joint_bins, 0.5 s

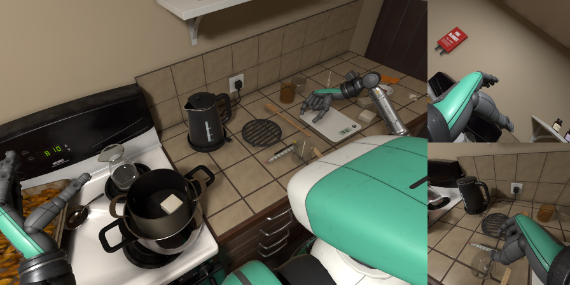R joints 23 54 17 104 -92 87 -155, 474 -336 180, -5 64 -77, 100 5 -2, 27, tips 15 17 125, 15 76 126, 6 44 74, -10 40 66, -21 39 60. L joints 36 33 51 131 65 -69 67, 371 416 497, 75 -64 17, -53 -73 -43, 96, tips 15 12 123, 21 -106 124, 4 -106 125, -13 -107 122, -28 -104 102. Torso joints 270. Camera -6 273 794, 65 -28 -71, -49 -87 -10

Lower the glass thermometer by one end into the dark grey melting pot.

103 116 122 114 94 103 82 73 128 128 128 128 128 128 128 128 128 128 128 128 128 128 128 128 128 129 128 128 128 128 255 128 128 128 128 128 128 128 128 128 128 128 128 128 128 128 129
